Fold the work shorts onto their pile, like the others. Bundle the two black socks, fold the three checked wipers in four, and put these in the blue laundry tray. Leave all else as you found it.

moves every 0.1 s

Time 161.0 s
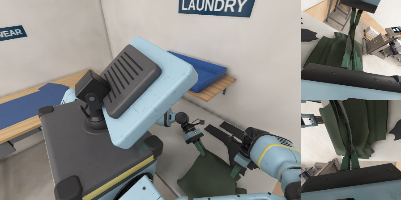C536 R590672333472593477571536560005e586595279 L567670362544544421428465440008e470655425

R517529516496500504500 L518530516496499504500
R516529515497500504500 L517531515497500504500
R517530515497500503500 L517532514497500504500
R517529514497500503500 L516531514498500503500
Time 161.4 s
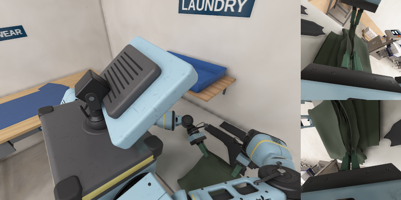C536 R599687340465589471568545557005e584606295 L576685369540542418431455443008e477656416

R514526512497500503500 L513528512498499503500
R511522511498500502500 L511524510498499503500
R509519509498500501500 L510521509
R506512505 L506514505500500502500
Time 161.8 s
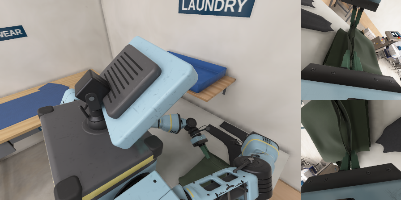C536 R604697345462587468566550555005e578618310 L581696373539540417433451445008e487651407

R502504501500500500500
hold
hold
hold
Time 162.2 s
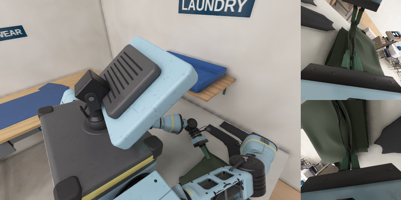C536 R604698345462587468566550556005e577620311 L581697373538541417434450444008e489650405

hold
hold
L501501500
hold
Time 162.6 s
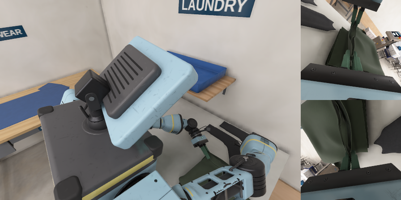C536 R604698345462587468566550555005e577620311 L582697374538541417434450444008e489649405

hold
hold
R503500503504499495513 L501500502504499494511
R506501505508499490517 L503499504508499489514
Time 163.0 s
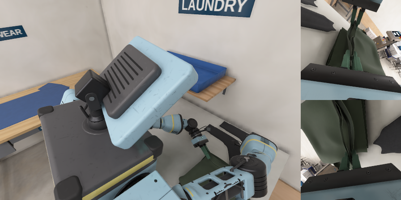C536 R605699346465588470568547557016e579618309 L582697374540542418432453443014e488651406

R509500507510500488500 L507500507510500488500
R512501510511500489500 L512502509511500488500
R515502514511500489500 L516503513511500488500
R516502515511501488505 L516504515511500488505
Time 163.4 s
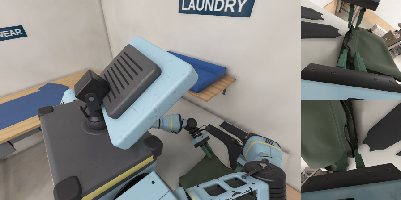C536 R610699350481597484574525563022e582612301 L587698378548546425426476438022e488650406

R513499512510500489500 L511501513511500491500
R508493507508500491509 L504498510512500494509e492502515
R503481504506500493500e505479485 L494489510513500499500e482503528
R500469502504500495505 L486483511513501503505e478499535
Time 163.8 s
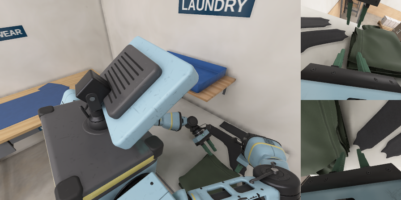C536 R614696354495600496576506565036e584607295 L589697383552554434424495436036e485650412

R499463502504500496500 L481478512512501505500e481491536
R497468502503500496503 L477480512512500508503e483486534
R495470505503500496500 L474478511512499509500e484481532
R491473507503500497503 L469479509512499510503
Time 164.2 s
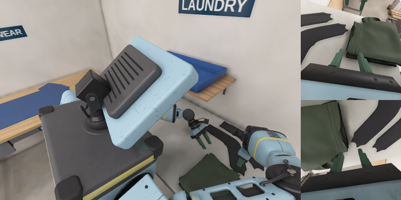C536 R613682355502600501576498565044e585596289 L581688388548568444424500435044e477644428

R486476509503500497500 L464481507512499511500
R483477511503500496503 L460481505512499512503
R480479513503500496500 L456481503511498512500
R477482515503500496500 L453481501511498511500
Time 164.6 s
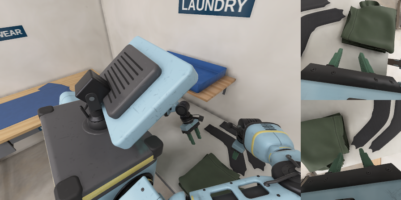C536 R606671360508599506576490564050e584589287 L562678391536585462426500432050e471635439

R482488512502500498500 L464486501509499509500
R492495505501500499500 L484494501
L497499500
L501500499
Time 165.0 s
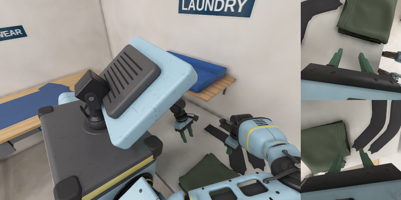C536 R601668364511599508575486564050e584587288 L553675392529591469427500431050e468632442

hold
hold
hold
L500499500
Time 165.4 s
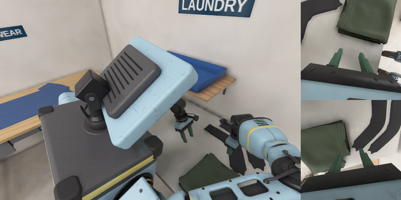C536 R601668364511599508575486564050e584587288 L553675392529591469427500432050e468632442

L500499499
hold
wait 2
B501498500
B503493500
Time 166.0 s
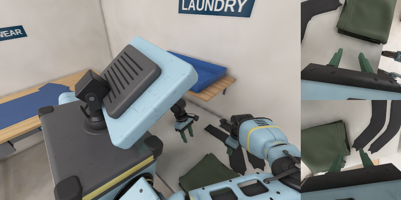C536 R601668364511599508575486564050e584587287 L553674391529591469427500432050e469631442

L501500500 B506485500
B509478500
B511473501
B512469501
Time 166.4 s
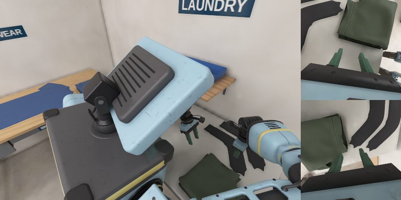C536 R610668359511599508575486564050e592587283 L561674387529591469427500431050e476631438

B513468501
B513468500
B513470500
B511473501
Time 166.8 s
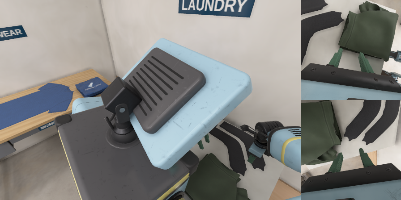C536 R623668352511599508575486564050e605587276 L574674379529591469427500431050e490631430

B509478501
B506485500
B503492500
hold
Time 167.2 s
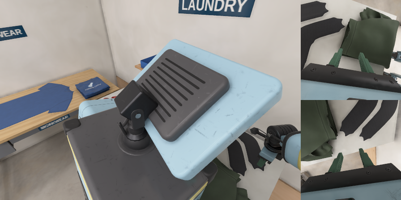C536 R630668348511599508575486564050e612587272 L581674375529591469427500431050e496631426

hold
hold
hold
hold
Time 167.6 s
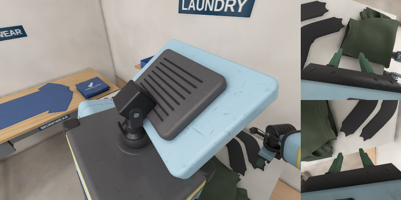C536 R629668348511599508575486565050e612587272 L581674376529591469427500431050e496631426

R503504503499497499500 L506503506500494498500
R504508507497494498497 L510506513499487496497
R505510509496493498500 L512508516499484496500
R506509508497493497500 L513507516499484496500
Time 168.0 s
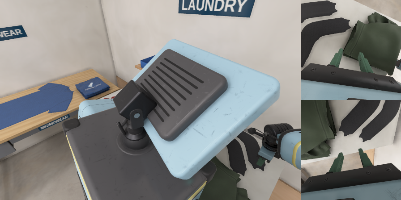C536 R631671350512599505570488570047e612589276 L584677380538589474439502421047e494633427

R506509507497493497500 L513507515500485495500
R506509507497494497500 L512508514500485495500
R505509508497494498500 L512508515499485496500
R506509509497493498497 L512507516499484496497
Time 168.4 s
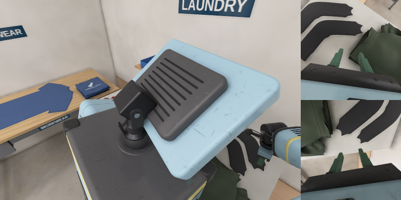C536 R634674353516599502562489578047e611591282 L590680387548586483459505409047e493637426

R506509508497493497500 L511507516499484495497
R506509508497493497500 L512507515500485495500
R506509508497493497500 L512507515500485496500
R505510508497493498500 L512507515499485496500
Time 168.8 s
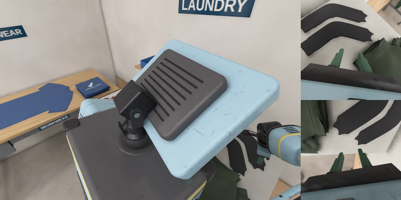C536 R636679357519598499553491584044e609595288 L595683393557582494482506402044e493640424

R506509508497494498500 L511507516499484495500
R506508508497494497500 L511507517500484495500
R505509508497493497500 L511507516500485496500e504506494
R506509508497493497497 L510507515500485496497e505505493
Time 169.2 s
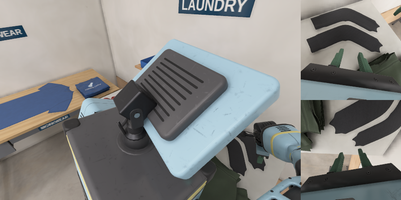C536 R639683360523597496544493590044e608598294 L600686400562578508506505400044e494644421

R506509508497493497500 L510507516500485495500
R506509508497493497500 L511507516499485495500
R506510508497493498500 L510508516499484496500
R506509508497494498500 L510507517500484496500
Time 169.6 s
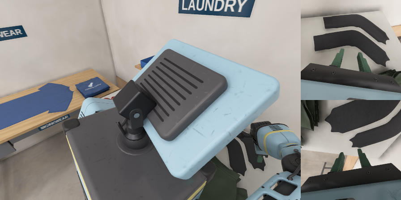C536 R642687364526596494533497594041e605603300 L605689408564574522529503404041e496648417

R507508508497494497500 L510507516500485496500
R505509507497493497500 L509506514499486496500
R503505505 L506504509500491497500
L502501503
